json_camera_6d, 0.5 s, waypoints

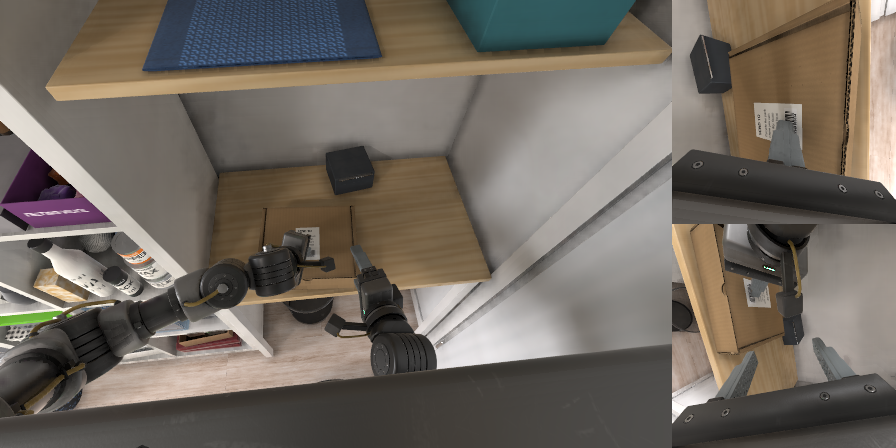R 45 87 635, -25 -53 81, -11 -82 -57, 77. L -74 64 768, 19 -9 98, -23 96 14, 0. Base. Head -6 57. Camera 768, 0 -53 -85
{"right": {"position": [0.045, 0.087, 0.635], "rotation": [-0.962, 0.231, -0.148, -0.110, -0.817, -0.565], "gripper": 0.077}, "left": {"position": [-0.074, 0.064, 0.768], "rotation": [0.955, 0.250, -0.158, -0.229, 0.964, 0.137], "gripper": 0.000}, "base": [0.000, 0.000, 0.000], "head": [-0.100, 1.000]}

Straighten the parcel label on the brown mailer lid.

{"right": {"position": [0.045, 0.087, 0.635], "rotation": [-0.962, 0.231, -0.148, -0.110, -0.818, -0.564], "gripper": 0.077}, "left": {"position": [-0.075, 0.045, 0.785], "rotation": [0.955, 0.250, -0.158, -0.230, 0.964, 0.133], "gripper": 0.000}, "base": [0.000, 0.000, 0.000], "head": [-0.103, 1.001]}
